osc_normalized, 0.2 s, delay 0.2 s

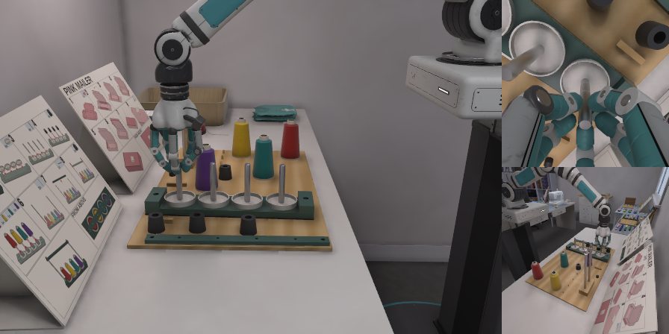R 710 91 116, 0 0 -100, 95 -33 0, 19, tips 0 -18 147, 17 -5 147, 10 14 147, -11 14 147, -17 -5 147. Base. Camera 562 1058 471, -1 -94 -35, -100 1 1

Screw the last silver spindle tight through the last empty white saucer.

[0.001, -0.002, 0.000, 0.000, 0.001, 0.620, 0.75, 0.000, 0.000, 0.000, 0.000, 0.000, 0.000, 0.000, 0.000, 0.000, 0.000, 0.000, 0.000, 0.000, 0.000, 0.000, 0.000, 0.000, 0.000]
